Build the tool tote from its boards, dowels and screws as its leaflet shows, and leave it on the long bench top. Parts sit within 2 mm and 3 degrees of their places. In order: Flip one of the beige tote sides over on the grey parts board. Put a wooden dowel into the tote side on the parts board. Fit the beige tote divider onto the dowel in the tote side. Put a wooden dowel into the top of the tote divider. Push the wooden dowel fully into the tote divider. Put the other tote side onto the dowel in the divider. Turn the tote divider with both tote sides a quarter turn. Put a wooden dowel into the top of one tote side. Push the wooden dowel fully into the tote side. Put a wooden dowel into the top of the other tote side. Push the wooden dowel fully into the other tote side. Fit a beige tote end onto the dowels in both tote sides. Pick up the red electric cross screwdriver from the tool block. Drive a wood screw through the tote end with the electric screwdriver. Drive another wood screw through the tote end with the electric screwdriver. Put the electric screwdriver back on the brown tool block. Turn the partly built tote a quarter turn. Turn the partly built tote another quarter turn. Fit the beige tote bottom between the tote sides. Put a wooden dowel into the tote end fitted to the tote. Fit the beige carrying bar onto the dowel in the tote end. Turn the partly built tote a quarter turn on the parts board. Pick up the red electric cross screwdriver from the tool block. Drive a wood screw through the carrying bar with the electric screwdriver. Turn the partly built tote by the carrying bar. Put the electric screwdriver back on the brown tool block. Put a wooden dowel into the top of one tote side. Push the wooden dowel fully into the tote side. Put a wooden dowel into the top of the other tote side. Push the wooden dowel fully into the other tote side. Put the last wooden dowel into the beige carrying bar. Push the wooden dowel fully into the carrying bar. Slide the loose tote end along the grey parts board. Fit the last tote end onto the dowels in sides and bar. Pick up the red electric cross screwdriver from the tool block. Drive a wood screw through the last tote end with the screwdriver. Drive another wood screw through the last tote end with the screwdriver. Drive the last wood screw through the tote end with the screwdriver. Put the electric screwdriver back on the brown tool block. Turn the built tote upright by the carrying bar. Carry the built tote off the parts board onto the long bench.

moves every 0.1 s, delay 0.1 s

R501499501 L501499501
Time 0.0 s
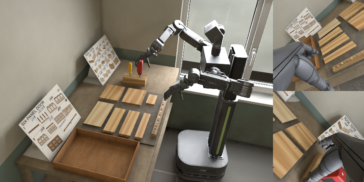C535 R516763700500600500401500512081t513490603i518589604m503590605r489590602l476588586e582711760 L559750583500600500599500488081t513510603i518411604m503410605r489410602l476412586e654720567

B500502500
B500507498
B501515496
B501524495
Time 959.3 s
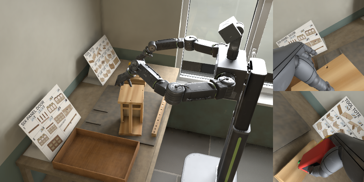C535 R510783732501600498400501507039t513513604i517563605m503565605r489562602l476560592e606725721 L481744607502599517600499491061t513510603i513412604m505463563r492466555l482467550e552710539

R502478499500500499500t500513498i500488498r500495499
R501468499t499514498
R501460499t499515497i499487497m500490497r501495499
R501459499t499516497i499486496
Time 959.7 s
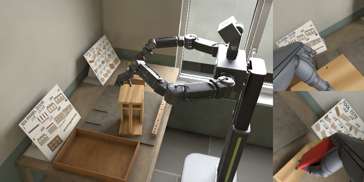C535 R510777732502600498400502507038t513513604i518562606m504565606r489560602l476560592e606723722 L481744608502599516600499491061t513510603i513412604m505463563r492466555l482467550e552710539

R501463499500500498500t500518497i499485496m500489497r501495499
R502470499
R502478499t500520496i499484496
R501485499t500522496m500489497r501495499
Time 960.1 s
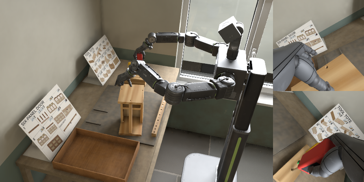C535 R510765732503600498400503507038t513513604i518562605m503564606r489559602l476560592e606718722 L481744608502599517600499491061t513510603i513412604m505463563r492466555l482467550e552710539

R501491499t500523495
Rt500524494i500483495m500489496
Rt500525494m501488496r501495499
Rt501526494i500482495
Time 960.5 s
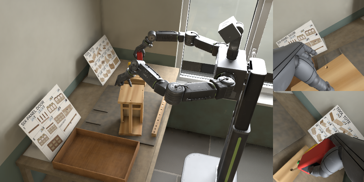C535 R510763732504600498400504507037t513513604i518562605m503564606r489559602l476560592e606716722 L481744608502599516600499491061t513510603i513412604m505463563r492466555l482467550e552710539

Rt501527493r501494499
Rt501529492i499481494m500487495
hold
Rt501531491i499480494r501497499
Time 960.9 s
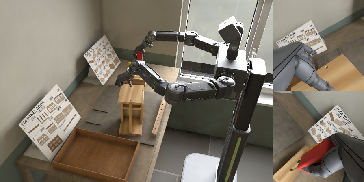C535 R510763732504600498400504507037t513513604i518561605m504564605r489558602l476560592e606716722 L481744608502599516600499491061t513510603i513412604m505463563r492466555l482467550e552710539

hold
Rt501533490i499479493m500486495
Rt501534489i499478493r501495499
hold
Rt502536488i499477492m500485495
hold
Rt502538486i498476491m500484494r501496499
hold
Rt502539485i499474491
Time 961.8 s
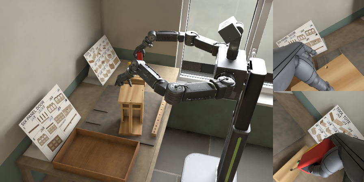C535 R510763732504600498400504507037t513514604i518562605m503564605r489558602l476560592e606716722 L481744608502599516600499491061t513510603i513412604m505463563r492466555l482467550e552710539

Rt502540484m501483494
Rt503541483i501473490
hold
Rt503543481i500472489m501482493
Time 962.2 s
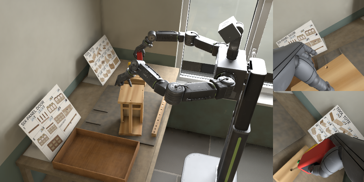C535 R510763732504600498400504507036t513514604i518562605m503564605r489558602l476560592e606716722 L481744608502599516600499491061t513510603i513412604m505463563r492466555l482467550e552710539

Re497497498 L502498499e499499502
R502493499t503544480i500471489e497493498 L502494499e499495502
R502486499t503545479i502470488m501481493e497486498 L502487499e499488502
R502477499e497480497 L501479499e499480503
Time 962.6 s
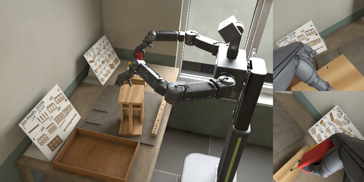C535 R510762732504600498400504507036t513514604i514562605m503564605r488557602l476560592e606715722 L481743608502599516600499491061t513510603i513412604m505463563r492466555l482467550e552709539

R502470498t503546477i501469487r502497499e497474497 L502471499e499474503
R502464498e497470497 L502465499e499470504
R502467498i497470488m500480492r501495498e497473497 L502468499e499473503
R502469499t505546478r501493498e497474497 L501471499e499474504
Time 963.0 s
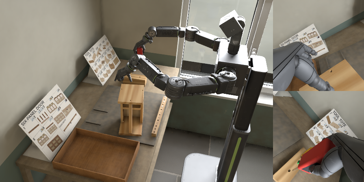C535 R510752732504600498400504507036t511514604i520561605m505564606r490558602l476560592e606707722 L481733608502599517600499491061t513510603i513412604m505463563r492466555l482467550e552701539

R502474499e497477497 L501475499e499477503
R502474499t507545480i495472489r500495499e497476497 L501475499e499476503
R502473499t507543481i495473489m499480492r500498500e497475497 L502474499e499475503
R502474498r500502500e497477497 L502476499e499477503
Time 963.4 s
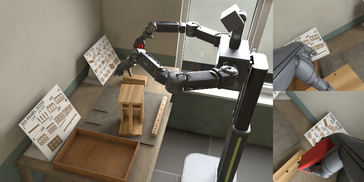C535 R510745732504600498400504507036t510514604i524560605m506565606r490555601l476560592e606698722 L481725608502599517600499491061t513510603i513412604m505463563r492466555l482467550e552692539

R502475498t507542482r500504501e496478497 L502476499e499478503
R502475498t507543481i501471489e496477497 L502475499e499477503
R502475499t506546478i502469488m500480492e496477497 L501476499e499477503
R502478499t506547477i502468487e496478497 L501480499e499478502
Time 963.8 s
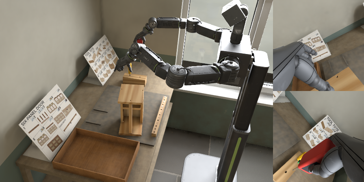C535 R510736732504600498400504507036t513514604i515562605m504564605r488554601l476560592e606690722 L481717608502599517600499491061t513510603i513412604m505463563r492466555l482467550e552684539

R502486499t506546477i500469487e496485497 L502487499e499485502
Rt506546478 L502494499
Rt505545478
hold
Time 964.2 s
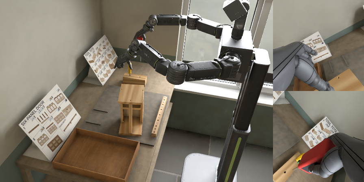C535 R510731732504600498400504507036t513515604i517562605m503564605r489554602l476560592e606684722 L481712608502599516600499491061t513510603i513412604m505463563r492466555l482467550e552678539

hold
hold
hold
hold
R502497498 B502506500
